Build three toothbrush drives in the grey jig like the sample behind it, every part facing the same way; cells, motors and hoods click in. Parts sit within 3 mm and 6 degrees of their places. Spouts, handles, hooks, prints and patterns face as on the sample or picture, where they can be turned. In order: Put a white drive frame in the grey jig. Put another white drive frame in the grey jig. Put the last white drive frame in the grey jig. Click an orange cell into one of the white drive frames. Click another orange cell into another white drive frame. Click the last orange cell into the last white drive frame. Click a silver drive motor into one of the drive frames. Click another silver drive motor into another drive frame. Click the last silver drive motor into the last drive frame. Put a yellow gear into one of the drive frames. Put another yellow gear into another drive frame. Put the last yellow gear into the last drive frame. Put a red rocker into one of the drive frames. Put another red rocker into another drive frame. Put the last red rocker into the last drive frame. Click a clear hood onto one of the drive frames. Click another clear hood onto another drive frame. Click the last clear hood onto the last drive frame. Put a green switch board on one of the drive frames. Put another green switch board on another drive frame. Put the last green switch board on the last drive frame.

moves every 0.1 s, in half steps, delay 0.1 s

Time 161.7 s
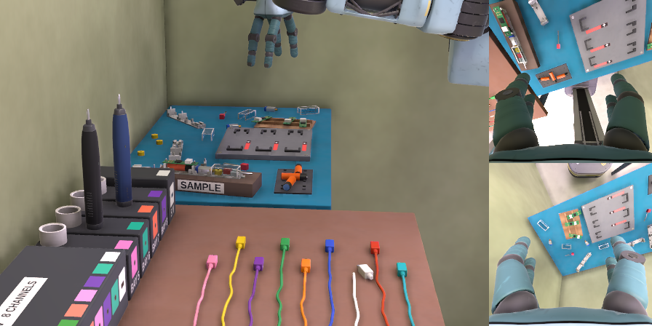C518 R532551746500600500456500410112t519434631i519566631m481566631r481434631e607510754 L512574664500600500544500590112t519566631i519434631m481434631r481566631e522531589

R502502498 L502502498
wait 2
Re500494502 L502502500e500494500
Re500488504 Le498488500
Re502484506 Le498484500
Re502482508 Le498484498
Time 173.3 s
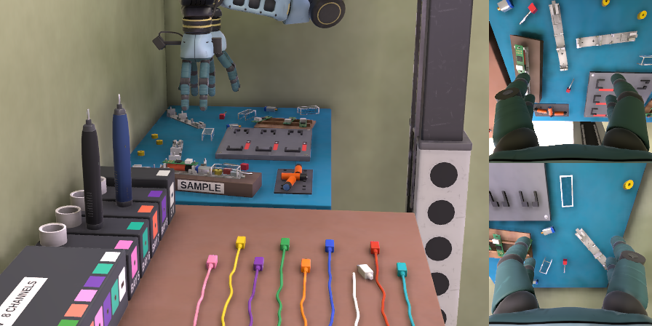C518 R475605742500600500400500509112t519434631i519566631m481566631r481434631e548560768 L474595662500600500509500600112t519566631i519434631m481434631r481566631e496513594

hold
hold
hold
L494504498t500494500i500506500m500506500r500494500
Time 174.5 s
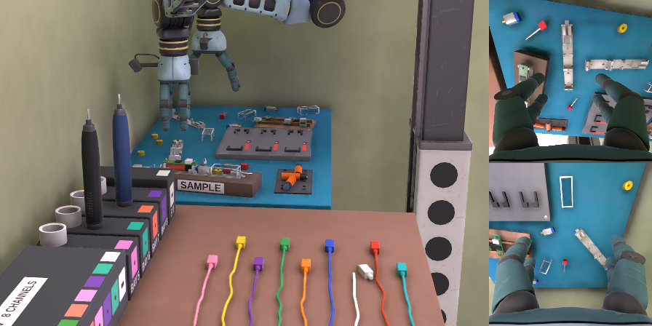C518 R476605742500600500400500509112t519434631i519566631m481566631r481434631e547560767 L461607657501600500498500600069t519542631i519456631m481456631r481544631e496518599

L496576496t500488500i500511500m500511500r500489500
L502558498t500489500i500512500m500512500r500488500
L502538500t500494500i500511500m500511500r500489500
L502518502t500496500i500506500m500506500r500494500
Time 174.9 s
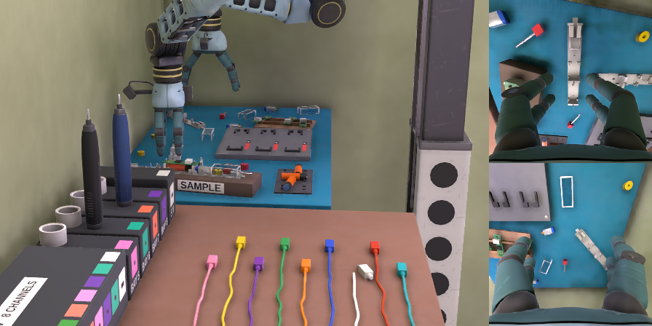C518 R476605742500600500400500509112t519434631i519566631m481566631r481434631e547560768 L459620656501600500496500600042t519527631i519469632m481469632r481531632e496525604

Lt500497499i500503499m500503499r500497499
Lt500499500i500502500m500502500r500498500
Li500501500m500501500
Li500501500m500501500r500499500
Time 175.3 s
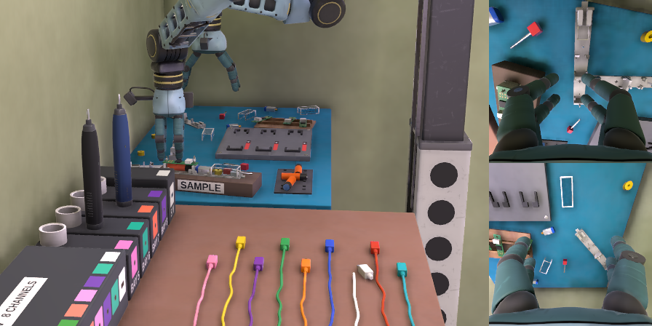C518 R476605742500600500400500509112t519434631i519566631m481566631r481434631e547560767 L459622657500600500496500600032t519524631i519476631m481476631r481524631e496526604

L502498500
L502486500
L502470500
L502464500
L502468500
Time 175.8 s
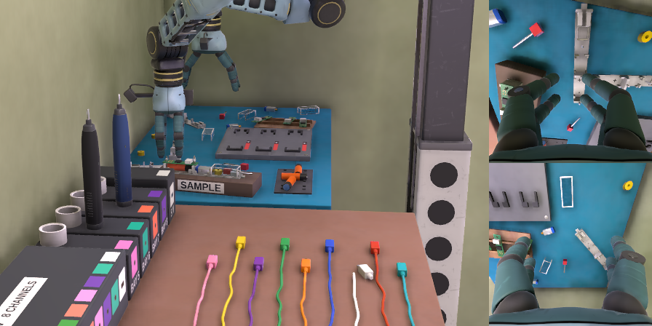C518 R476605742500600500400500509112t519434631i519566631m481566631r481434631e547560767 L459619657500600500496500600032t519524631i519476631m481476631r481523631e496524603

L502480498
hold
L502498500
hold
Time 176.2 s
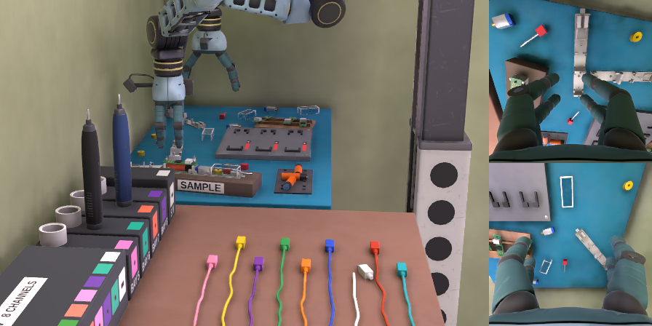C518 R476605742500600500400500509112t519434631i519566631m481566631r481434631e547560767 L459615656500600500496500600031t519524631i519476631m481476631r481523631e496523601

hold
Lt500502500i500498500m500498500r500502500
Lt500512503i500488503m500488503r500512503
Lt500527503i500477503m500477503r500523503
Lt500535499i500465500m500465500r500535500
Lt500527497i500468497m500468497r500532497
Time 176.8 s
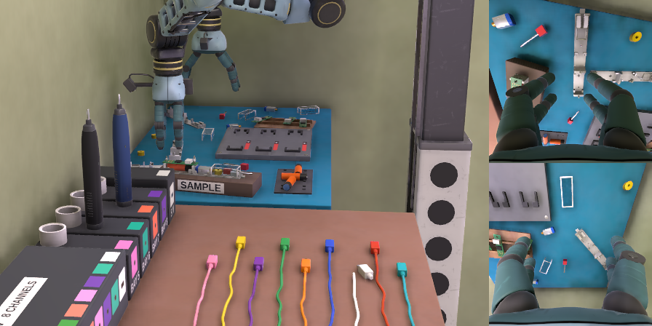C518 R476605742500600500400500509112t519434631i519566631m481566631r481434631e547560767 L459615657500600500496500600055t519537634i519466634m481466634r481534634e496523601

Lt500515497
Lt500507499
hold
hold
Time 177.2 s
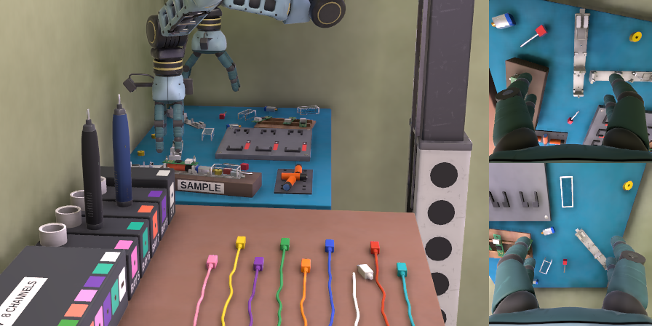C518 R476605742500600500400500509112t519434631i519566631m481566631r481434631e547560767 L459615657500600500496500600112t519566632i519435631m481435631r481565631e496523601

L502502502500496500500t500488500i500512500m500512500r500488500
L502504508500488500500
L505506520500468500500t500491499i500511500m500511500r500489500
L507506534500446500500t500491499i500510500m500510500r500489500
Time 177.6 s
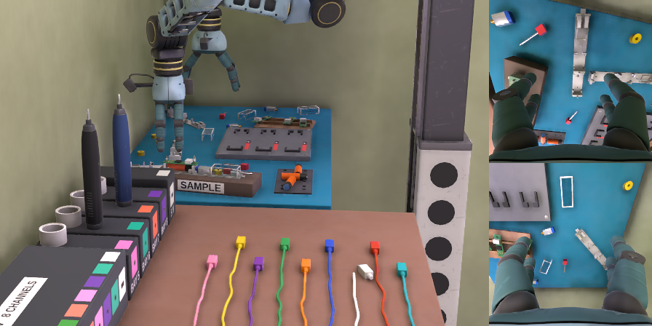C518 R476605742500600500400500509112t519434631i519566631m481566631r481434631e547560767 L459615657500600500492500600094t519555632i519445632m481445632r481555631e496523602

L508508548500420500500t500490499i500511499m500511499r500489498
L509510562500400502500t500489494i500511494m500511494r500489493
L507514568500386502500t500487487i500511488m500511488r500487486
L505518572500378502500t500484483i500516483m500516483r500484483e496526558
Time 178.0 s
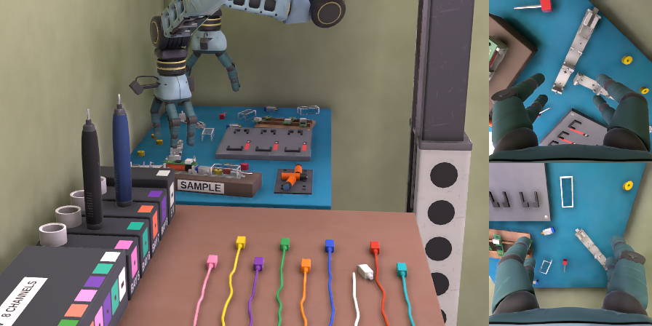C518 R476605742500600500400500509112t519434631i519566631m481566631r481434631e547560767 L460617666500600500445500584069t519542628i519457628m481457628r481542628e495526607

L503522566500378500500t500487486i500514485m500514485r500487486e499526562
L501524562500382500500t500491490i500511489m500511489r500491490
L500524550502400500500t500500499i500499500m500499500r500500499
L502526538500422502500t500498499i500504498m500504498r500496498
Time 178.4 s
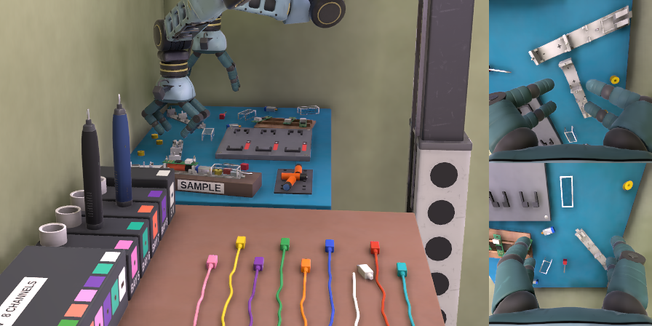C518 R476605742500600500400500509112t519434631i519566631m481566631r481434631e547560767 L460620678501600500403501526037t519526611i519473612m481473612r481527612e495531618

L501530522500450502500t500498498i500502497m500502497r500498497
L502532512500474502500i500502497m500502497r500498498
L502528504i500501497m500501497r500499498
L502520500t500499499i500502499m500502499r500498499
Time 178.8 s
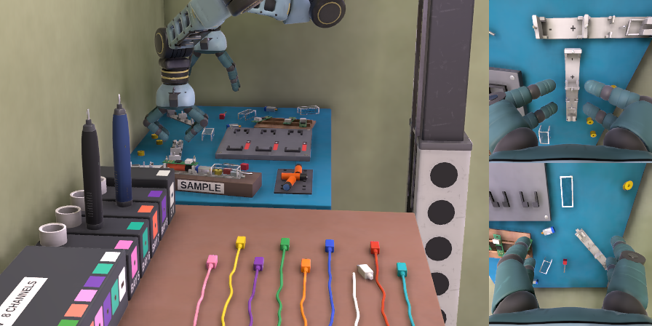C518 R476605742500600500400500509112t519434631i519566631m481566631r481434631e547560767 L460625682500600500400500497034t519524609i519474611m481474611r481525610e497535625

L500512498t500497498i500506497m500506497r500494497
L500506498500500500500t500500501i500501500m500501500r500500499
Lt500501501i500499500m500499500r500501500
hold
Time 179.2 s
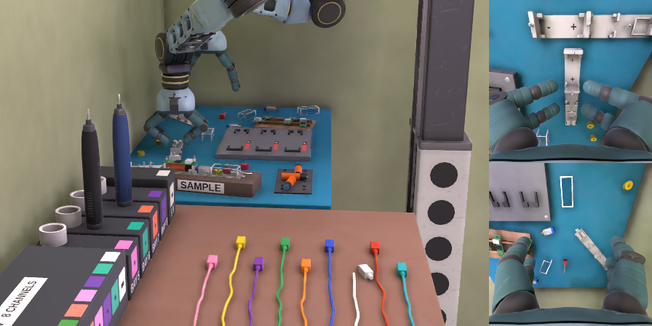C518 R476605742500600500400500509112t519434631i519566631m481566631r481434631e547560767 L460627682500600500400500496031t519524609i519476609m481476609r481523608e497536626

hold
L502510502
L500520502
L498534502
L498540502
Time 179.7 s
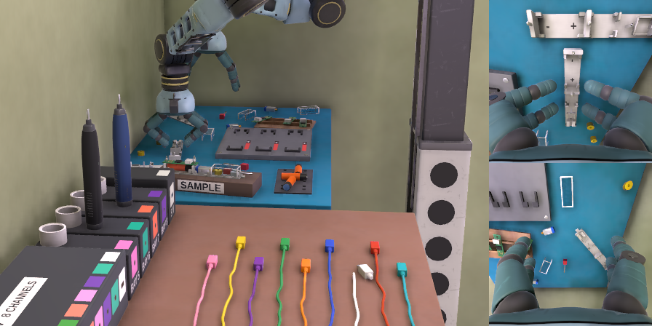C518 R476605742500600500400500509112t519434631i519566631m481566631r481434631e547560767 L460629682500600500400500497032t519524609i519476609m481476609r481524609e498537628

L498536500
L500526500
hold
hold
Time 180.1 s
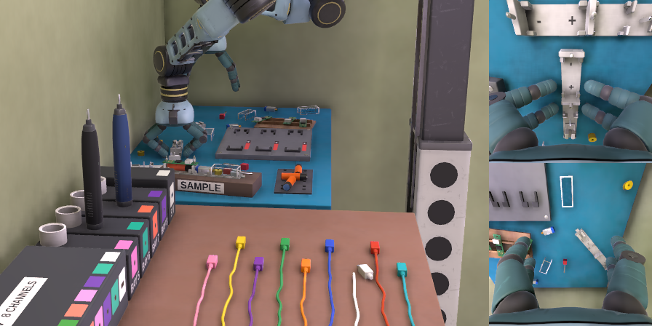C518 R476605742500600500400500509112t519434631i519566631m481566631r481434631e547560767 L459635682500600500400500497033t519524609i519476609m481476609r481524609e500539632

L502504500
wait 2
Lt500495500i500505500m500505500r500495500
hold
Lt500495500i500505500m500505500
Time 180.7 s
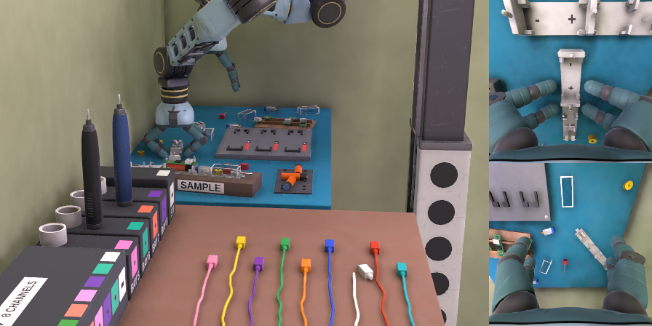C518 R476605742500600500400500509112t519434631i519566631m481566631r481434631e547560767 L459635682500600500400500497031t519523609i519476609m481476609r481523609e500539632

Lt500495500i500505500m500505500r500495500
Lt500495500i500505500m500505500r500495500
Lt500495500i500505500m500505500
Lt500495500i500505500m500505500r500495500
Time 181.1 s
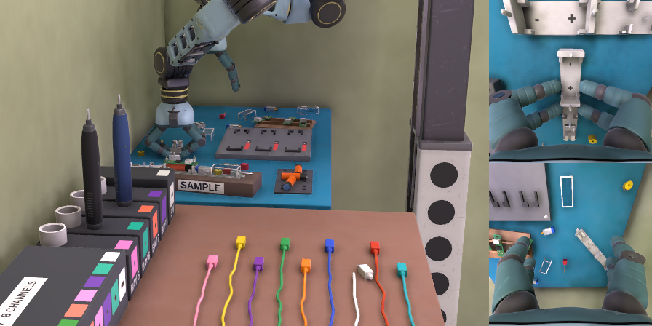C518 R476605742500600500400500509112t519434631i519566631m481566631r481434631e547560767 L459635682500600500400500497018t519516609i519483609m481483609r481517609e500539632

Lt500499500i500501500m500501500r500499500
Lt500497499i500504498m500504498r500496498
Lt500497498i500505497m500505497r500496497
Lt500496498i500506497m500506497r500494497
Lt500496497i500507496m500507496
hold
Lt500495496i500508495m500508495r500493495
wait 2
L508496500
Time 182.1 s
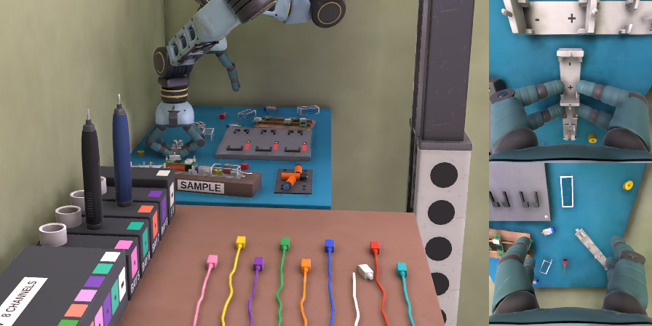C518 R476605742500600500400500509112t519434631i519566631m481566631r481434631e547560767 L459635682500600500400500497013t519514609i519485609m481485609r481514608e500539632

L518484503500502500500
L544462510500504500500
L575448519500506500500
L613452529500508500500
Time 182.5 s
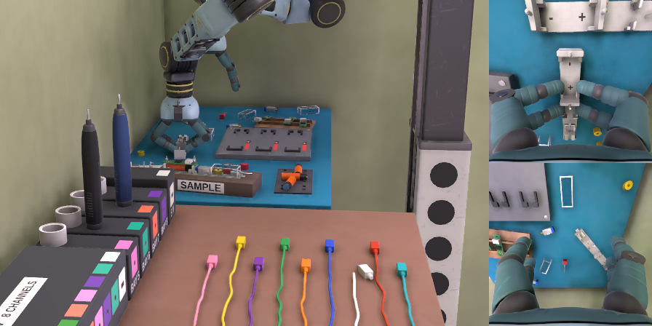C518 R476605742500600500400500509112t519434631i519566631m481566631r481434631e547560767 L464631684500600500400500498013t519514609i519485609m481485609r481514608e499538629

L640466538500510500500
L656486544500512498500
L658500543500512498500
L648512540500512498500
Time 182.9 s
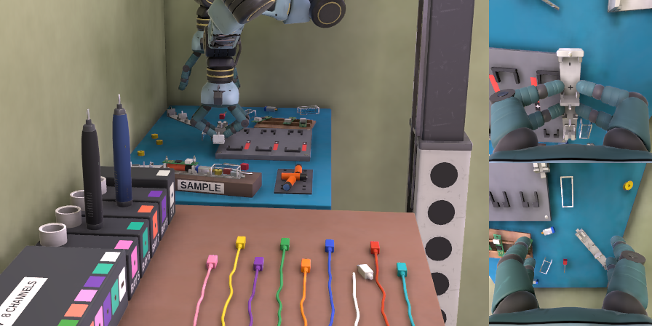C518 R476605742500600500400500509112t519434631i519566631m481566631r481434631e547560768 L487625690499600500400499504013t519514609i519485609m481485609r481514608e499538622

L630518535500510498500
L595520526
L561518517500504498500
L530514507
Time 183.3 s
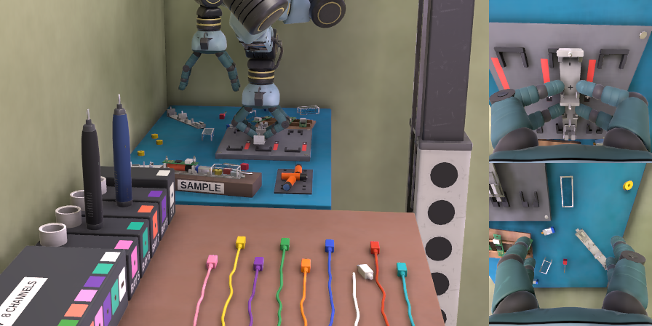C518 R476605742500600500400500509112t519434631i519566631m481566631r481434631e547560767 L508628696499600500400499509013t519514609i519485609m481485609r481514608e503543626

L512510502
L504508500
hold
hold
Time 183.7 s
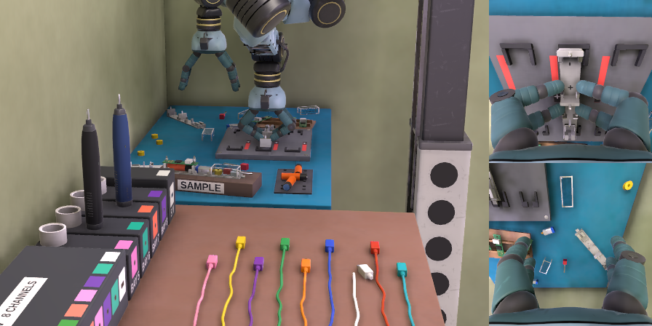C518 R476605742500600500400500509112t519434631i519566631m481566631r481434631e547560767 L510630697500600500401500510013t519514609i519485609m481485609r481514608e504544627

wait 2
L498504500
L496504502
L496506504
L498506504
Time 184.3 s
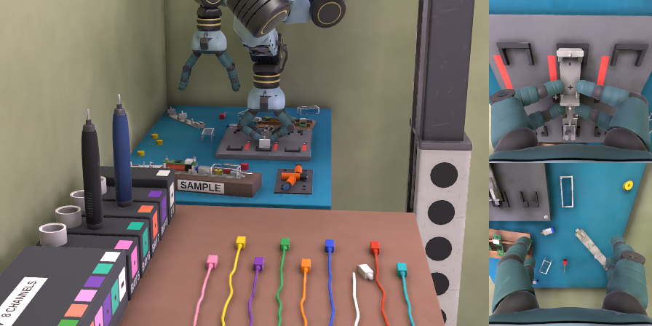C518 R476605742500600500400500509112t519434631i519566631m481566631r481434631e547560767 L510630697500600500401500510013t519514609i519485609m481485609r481514608e504545627

L500508502
L500512500
L502512500
hold
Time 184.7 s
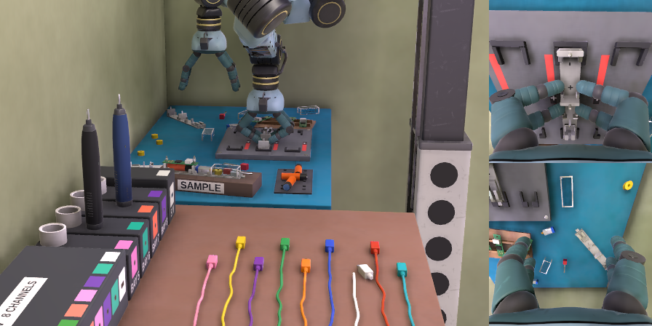C518 R476605742500600500400500509112t519434631i519566631m481566631r481434631e547560767 L509631697500600500400500510013t519514609i519485609m481485609r481514608e505545628

hold
Lt500496498i500507496m500507496r500494497
Lt500498499i500503499m500503499r500498499
Lt500501500i500499500m500499500r500501500
Lt500503500i500497500m500497500r500503500
Lt500505500i500494500m500494500r500505500
Lt500511501i500490501m500490501r500510501
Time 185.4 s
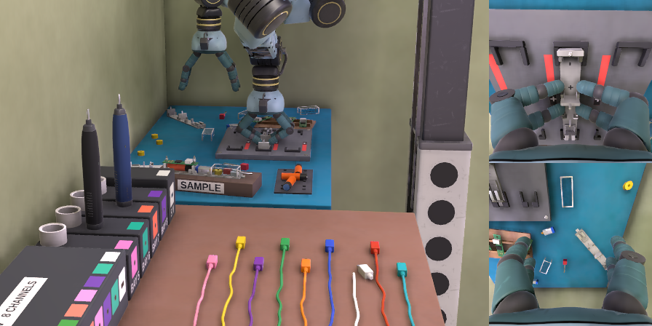C518 R476605742500600500400500509112t519434631i519566631m481566631r481434631e547560767 L509632698500600500401500510016t519516609i519483609m481483609r481516608e505545628

Lt500508500i500493500m500493500
Lt500506500m500495500
Lm500498500r500502500
Lt500500501r500501500
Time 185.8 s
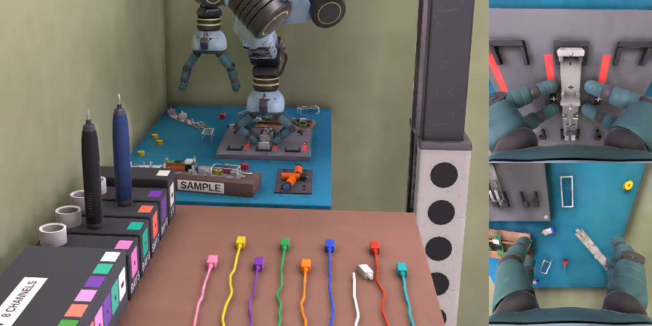C518 R476605742500600500400500509112t519434631i519566631m481566631r481434631e547560767 L509632698500600500401500510033t519525609i519476609m481476609r481524609e505545628

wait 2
L502494498
L500484498
L492462494502492500500e481480485
L480444489502482500500
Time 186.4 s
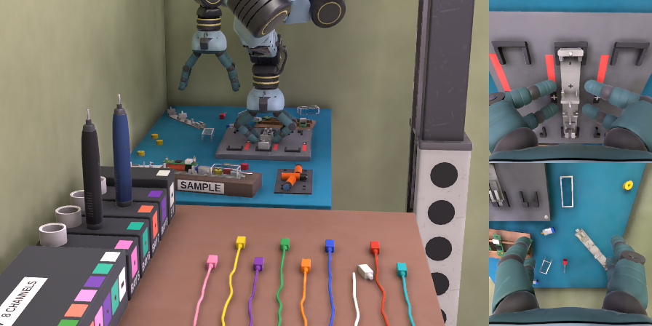C518 R476605742500600500400500509112t519434631i519566631m481566631r481434631e547560767 L509629697500600500400500509033t519525610i519475609m481475609r481524609e504544627

L455442472500458500500t500500499
L426450455500434500500
L397466434500406500500
L377478421500388500500
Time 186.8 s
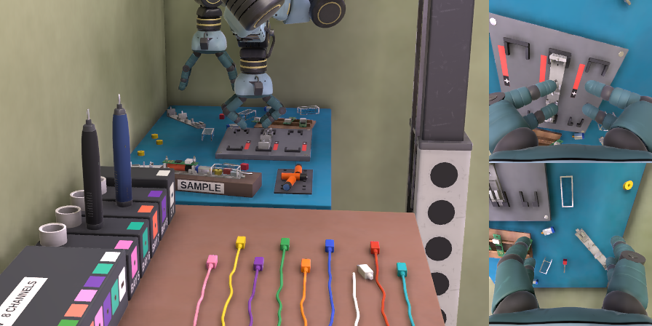C518 R476605742500600500400500509112t519434631i519566631m481566631r481434631e547560767 L498619691500600501403500474033t519525609i519475609m481475609r481524609e501540618

L366490409500376500500
L364500406500374500500
L368508403500374500500
L376516405500380500500
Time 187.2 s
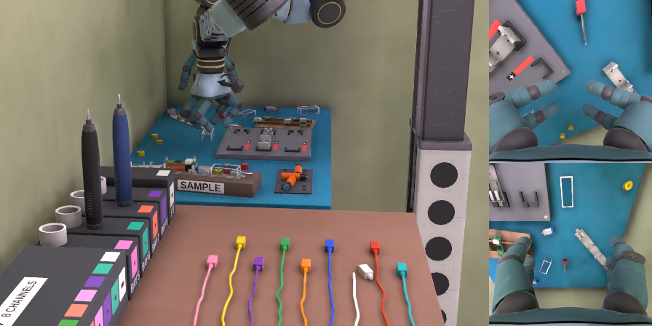C518 R476605742500600500400500509112t519434631i519566631m481566631r481434631e547560767 L477618677500600501440501420033t519525609i519475609m481475609r481524609e502539610

L396520416498396500500
L419526433498418502500
L450534458500446502500
L475540477500470502500
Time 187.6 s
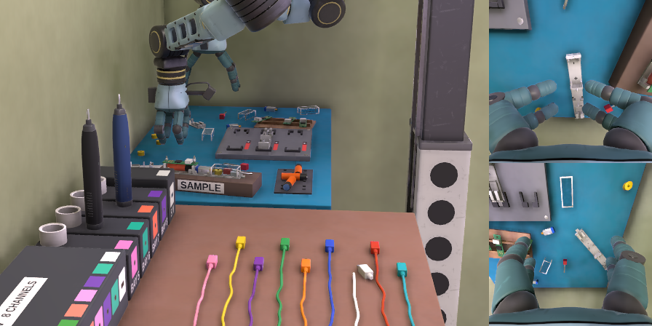C518 R476605742500600500400500509112t519434631i519566631m481566631r481434631e547560767 L458622662501600501500501400033t519525609i519475609m481475609r481524609e504539608

L492534492
L500524498
L502514500
hold
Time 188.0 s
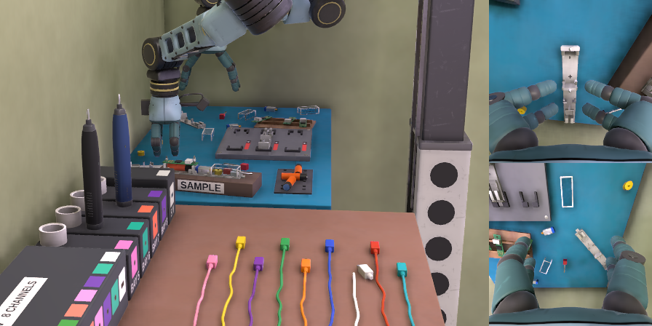C518 R476605742500600500400500509112t519434631i519566631m481566631r481434631e547560768 L457627661500600501505501400033t519525609i519475609m481475609r481524609e504541610

hold
hold
L504510502
L504520502498500500500
L506532502
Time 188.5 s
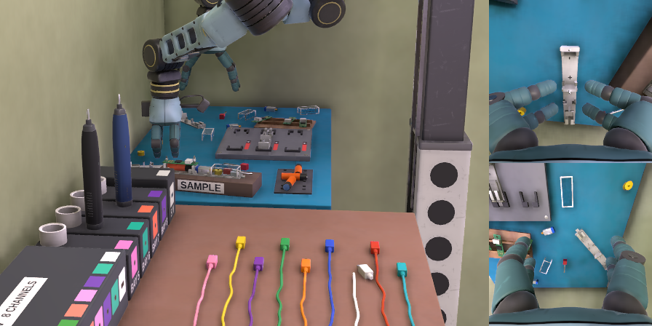C518 R476605742500600500400500509112t519434631i519566631m481566631r481434631e547560767 L457628661500600501505501400033t519525609i519475609m481475609r481524609e504541611

L504538502
L504536502
L502526500
L502514500
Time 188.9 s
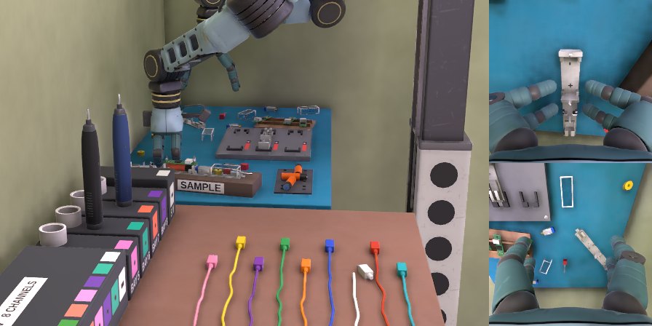C518 R476605742500600500400500509112t519434631i519566631m481566631r481434631e547560767 L457634661500600500505500400033t519525609i519475609m481475609r481524609e505543614

hold
hold
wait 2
Lt500495500i500505500m500505500r500495500
hold
